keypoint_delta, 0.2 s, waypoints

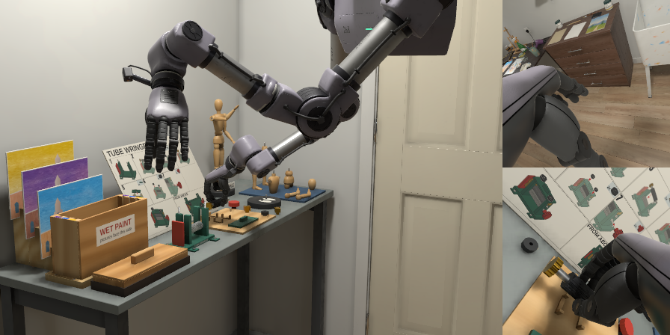R -106 520 2033, 2 97 22, -88 -9 46, 19, tips 15 30 124, 22 64 125, 5 64 126, -11 40 60, -27 37 55. L -186 228 1225, -12 99 -2, -16 0 99, 96, tips 15 12 123, 26 -105 124, 5 -106 125, -16 -106 122, -40 -102 103. Base. Camera 601, 0 20 98, 100 0 0

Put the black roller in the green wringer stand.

R486459456482499510509501495t502519494i499491497m500490496r500501497l500501499 L500500500 B500500500
